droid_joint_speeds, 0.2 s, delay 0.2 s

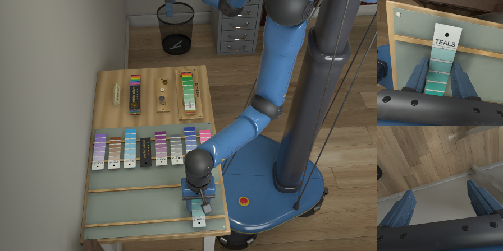R joints 33 15 98 0 -113 -33, 448 -455 94, 0 0 -100, 0 100 0, 94. L joints 51 -5 108 0 -102 -134, 282 468 12, 0 1 -100, 99 13 0, 43. Torso joints 695. Base. Camera 260 1079 1121, 5 -64 -77, -100 -6 -1

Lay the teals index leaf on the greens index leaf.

[0.00, 0.00, 0.00, 0.00, 0.00, 0.00, 0.00, -0.01, 0.01, -0.01, -0.01, -0.01, 0.01, 0.64, 0.000, 0.000, 0.000, 0.00]
